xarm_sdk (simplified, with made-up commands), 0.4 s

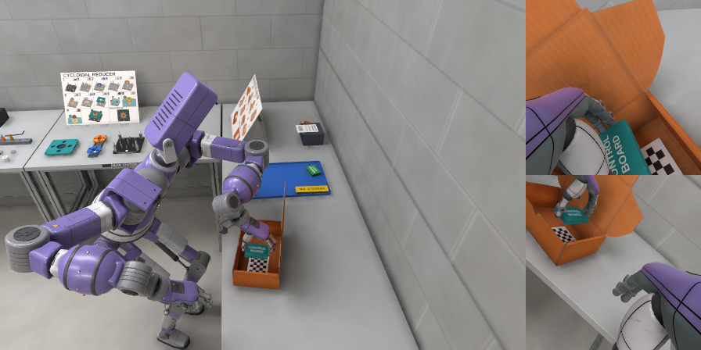R 349 -402 153, 0 0 -100, 87 50 0, 96, tips 15 -12 123, 24 106 124, 6 106 126, -10 40 66. L 479 -110 105, 0 0 -100, -99 -16 0, 75, tips 14 2 125, 24 -88 125, 6 -88 125, -10 -43 56. Base. Camera 700 -898 1093, -20 76 -62, 97 26 0
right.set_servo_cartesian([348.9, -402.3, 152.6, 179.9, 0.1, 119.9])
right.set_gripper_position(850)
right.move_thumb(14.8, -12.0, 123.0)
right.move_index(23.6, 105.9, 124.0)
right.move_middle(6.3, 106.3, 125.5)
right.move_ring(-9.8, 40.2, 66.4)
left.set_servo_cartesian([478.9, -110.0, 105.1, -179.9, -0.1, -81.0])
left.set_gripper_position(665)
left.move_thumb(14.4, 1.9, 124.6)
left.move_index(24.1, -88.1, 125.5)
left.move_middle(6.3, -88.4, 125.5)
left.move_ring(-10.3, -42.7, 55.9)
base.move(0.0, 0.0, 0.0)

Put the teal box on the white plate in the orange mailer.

right.set_servo_cartesian([349.0, -402.3, 152.5, 179.9, 0.1, 119.9])
right.move_thumb(14.8, -12.2, 123.4)
right.move_index(23.7, 105.3, 124.2)
right.move_middle(6.4, 105.9, 125.4)
right.move_ring(-9.5, 40.2, 67.1)
left.set_servo_cartesian([479.0, -110.1, 47.1, -180.0, -0.2, -81.0])
left.set_gripper_position(534)
left.move_thumb(14.4, -14.2, 125.7)
left.move_index(22.9, -79.9, 125.4)
left.move_middle(6.1, -79.0, 124.5)
left.move_ring(-10.2, -42.3, 56.1)
